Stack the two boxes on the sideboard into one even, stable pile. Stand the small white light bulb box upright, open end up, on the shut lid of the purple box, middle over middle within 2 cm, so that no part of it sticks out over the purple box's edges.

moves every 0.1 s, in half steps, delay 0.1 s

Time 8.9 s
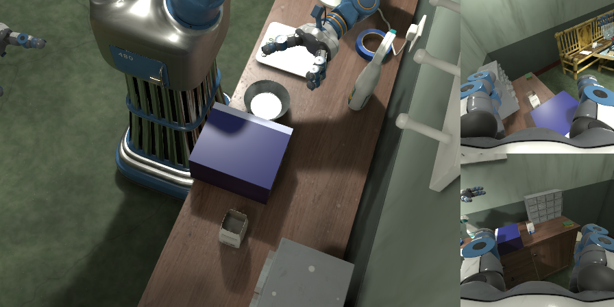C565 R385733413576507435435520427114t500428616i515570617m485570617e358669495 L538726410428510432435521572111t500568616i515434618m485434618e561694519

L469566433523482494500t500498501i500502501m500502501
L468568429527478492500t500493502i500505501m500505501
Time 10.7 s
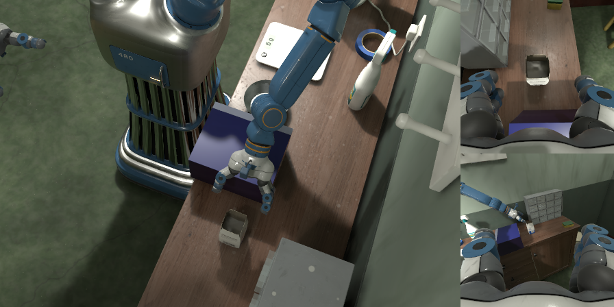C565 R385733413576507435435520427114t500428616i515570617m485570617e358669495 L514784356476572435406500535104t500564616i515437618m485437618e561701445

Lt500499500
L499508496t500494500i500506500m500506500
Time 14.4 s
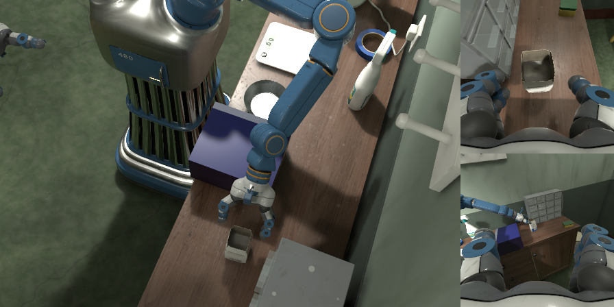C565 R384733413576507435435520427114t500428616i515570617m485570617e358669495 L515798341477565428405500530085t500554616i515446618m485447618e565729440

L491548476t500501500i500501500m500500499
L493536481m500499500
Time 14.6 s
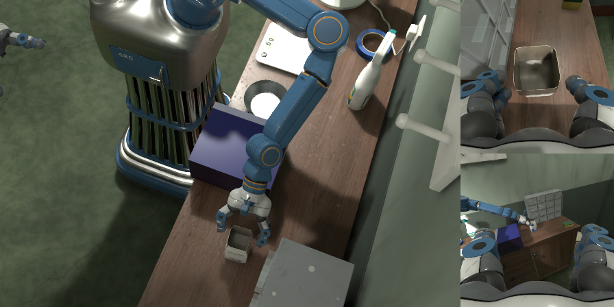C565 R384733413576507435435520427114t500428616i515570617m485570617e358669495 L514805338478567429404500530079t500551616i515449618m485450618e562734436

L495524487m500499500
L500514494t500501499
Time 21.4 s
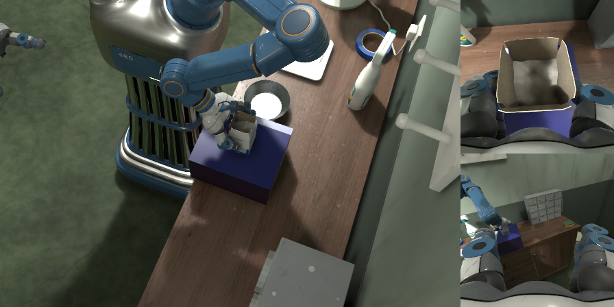C565 R384733413576507435435520427114t500428616i515570617m485570617e358669495 L512781398570566473463500407062t500542616i515457618m485458617e543710420

Lt500514500i500487500m500487500
Li500491500
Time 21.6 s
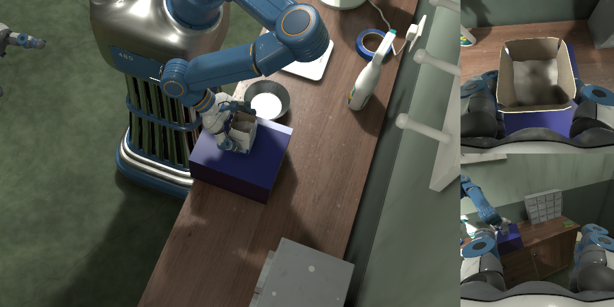C565 R384733413576507435435520427114t500428616i515570617m485570617e358669495 L512781398570566473463500407071t500547616i515453618m485453617e543710420

hold
hold
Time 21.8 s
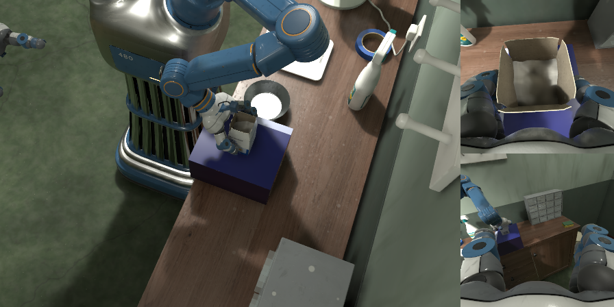C565 R384733413576507435435520427114t500428616i515570617m485570617e358669495 L512781398570566473463500407086t500555616i515445618m485446618e543710420

L498498501
L494488502
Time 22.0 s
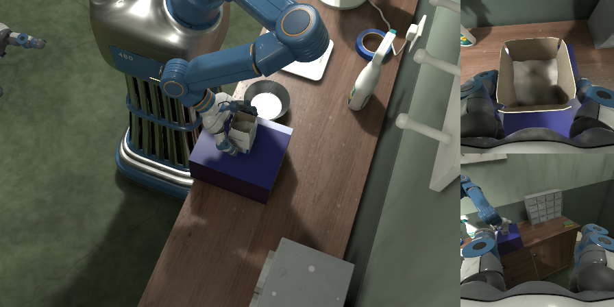C565 R384733413576507435435520427114t500428616i515570617m485570617e358669495 L512781398570566472463500407090t500557616i515444618m485444617e543710420

L491474503
L486456507e481446505
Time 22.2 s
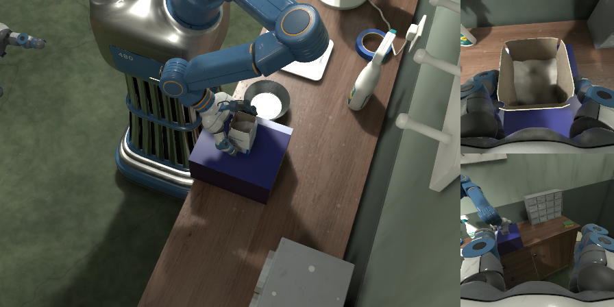C565 R385733413576507435435520427114t500428616i515570617m485570617e358669495 L511780398570566472463500407091t500558616i515444618m485444617e543710420

L482440509500498500500e474428510
L474424510
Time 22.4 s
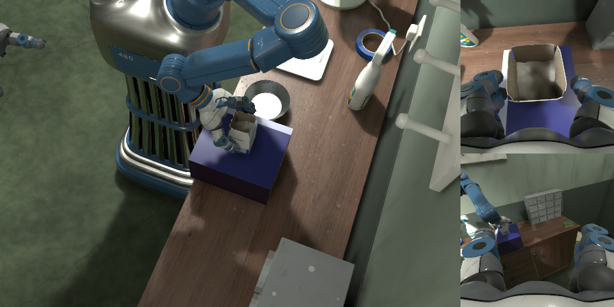C565 R385733413576507435435520427114t500428616i515570617m485570617e358669495 L510776399570566472463500407091t500558616i515444618m485444617e541705420

L472414512e475424524
L474416511e469414532
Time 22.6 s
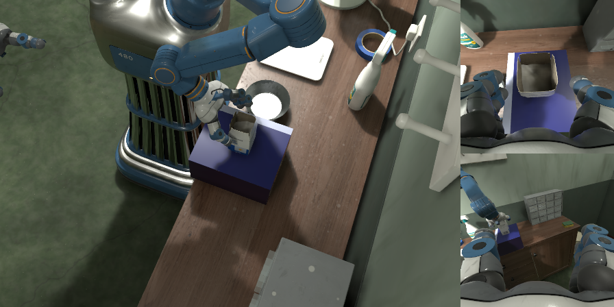C565 R384733413576507435435520427114t500428616i515570617m485570617e358669495 L507767400570566473464500407091t500558616i515444618m485444617e538697422

L474424511e473430531
L477440508
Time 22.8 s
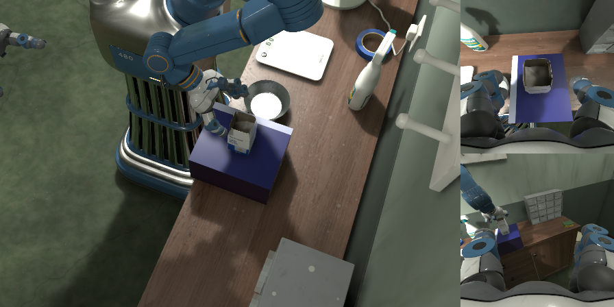C565 R385733413576507435435520427114t500428616i515570617m485570617e358669495 L504756401570566473464500407091t500558616i515444618m485444617e534684427

L487456505
L494476502
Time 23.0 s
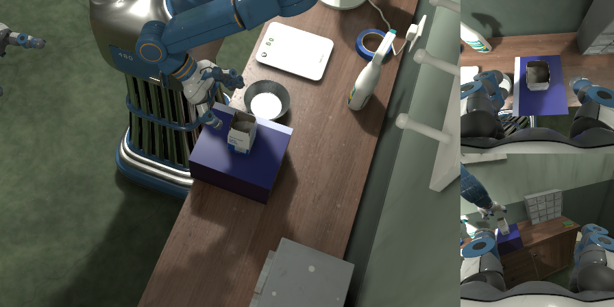C565 R384733413576507435435520427114t500428616i515570617m485570617e358669495 L501751402570566473464500407091t500558616i515444618m485444617e533682428

hold
hold
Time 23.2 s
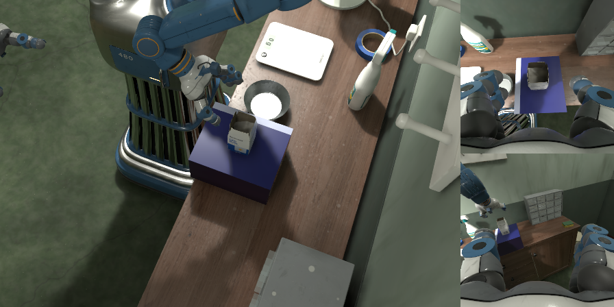C565 R385733413576507435435520427114t500428616i515570617m485570617e358669495 L501748402570566473464500407091t500558616i515444618m485444617e533680429

hold
hold
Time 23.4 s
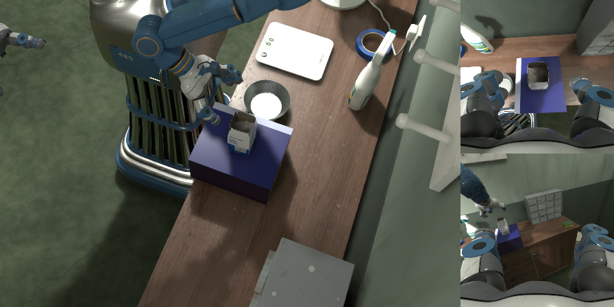C565 R384733413576507435435520427114t500428616i515570617m485570617e358669495 L501748402570566473464500407091t500558616i515444618m485444617e532680429

hold
hold
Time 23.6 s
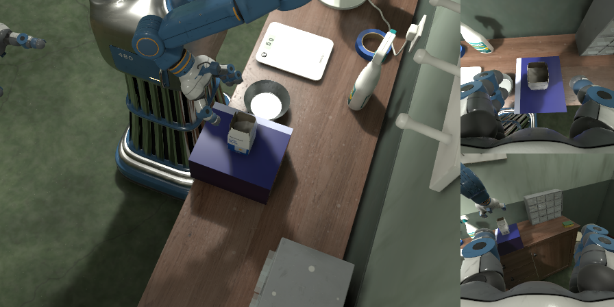C565 R384733413576507435435520427114t500428616i515570617m485570617e358669495 L501748402570566473464500407091t500558616i515444618m485444617e532681429

hold
hold
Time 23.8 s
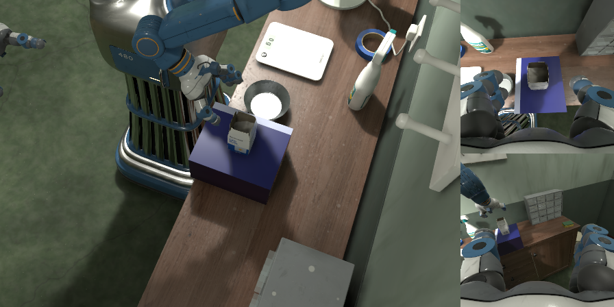C565 R384733413576507435435520427114t500428616i515570617m485570617e358669495 L501748402570566473464500407091t500558616i515444618m485444617e532681429

hold
hold
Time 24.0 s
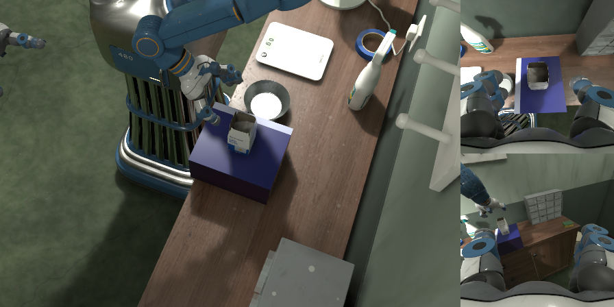C565 R384733413576507435435520427114t500428616i515570617m485570617e358669495 L501748402570566473464500407091t500558616i515444618m485444617e532681429

done
